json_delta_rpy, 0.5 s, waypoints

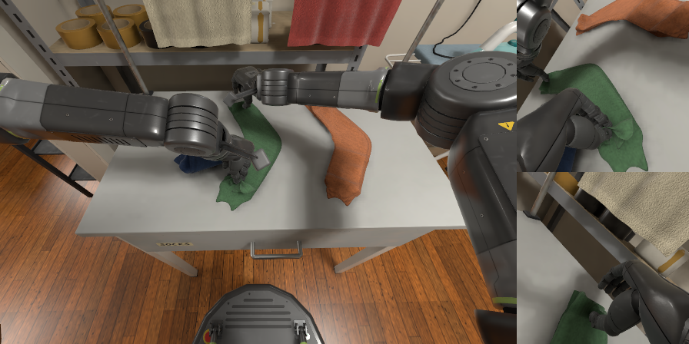R 707 52 863, 38 19 -90, 81 40 43, 40, tips 15 19 124, 21 74 125, 4 75 125, -13 75 122, -27 77 109. L 425 46 843, -14 8 -99, -86 48 17, 0, tips 14 -38 125, 21 -51 126, 3 -50 125, -13 -47 122, -27 -49 110. Base. Head 0 46. Camera 156 1 1251, 57 0 -82, 0 -100 0

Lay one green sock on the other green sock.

{"right": {"position": {"x": 4.8, "y": 2.9, "z": 4.7}, "thumb": {"thumb_x": 0.1, "thumb_y": -0.6, "thumb_z": 0.1}, "index": {"index_x": -0.1, "index_y": 0.3, "index_z": -0.3}, "middle": {"middle_x": 0.0, "middle_y": 0.2, "middle_z": 0.0}, "ring": {"ring_x": 0.3, "ring_y": 0.5, "ring_z": -0.3}, "little": {"little_x": 0.4, "little_y": 0.4, "little_z": -0.1}}, "left": {"position": {"x": -1.2, "y": 0.9, "z": -4.5}, "rotation": {"roll": -4.2, "pitch": -7.2, "yaw": 0.2}, "thumb": {"thumb_x": 5.9, "thumb_y": -37.7, "thumb_z": -19.4}, "index": {"index_x": -3.0, "index_y": 22.6, "index_z": -11.2}, "middle": {"middle_x": 1.4, "middle_y": 9.1, "middle_z": -4.9}, "ring": {"ring_x": 0.0, "ring_y": 0.1, "ring_z": 0.0}, "little": {"little_x": 0.1, "little_y": 0.0, "little_z": 0.0}}, "base": {"forward": 0.0, "left": -0.2, "turn_left": 0.0}}
